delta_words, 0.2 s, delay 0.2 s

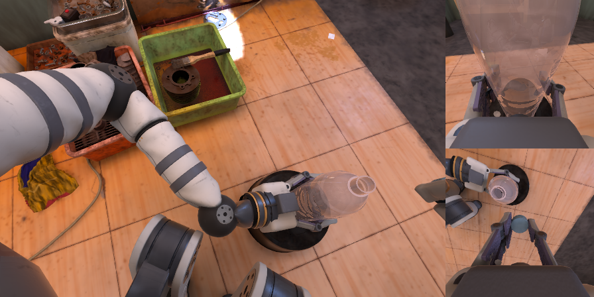R 261 230 40, 1 100 0, 84 -1 54, 31. L 206 446 59, 93 34 16, 17 0 -99, 75. Camera 730, 0 93 36, 100 0 0

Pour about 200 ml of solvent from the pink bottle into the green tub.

R left 69 down 15 away 32 tipaway 0 close 30 L left 1 down 4 near 1 tipaway 0 close 5
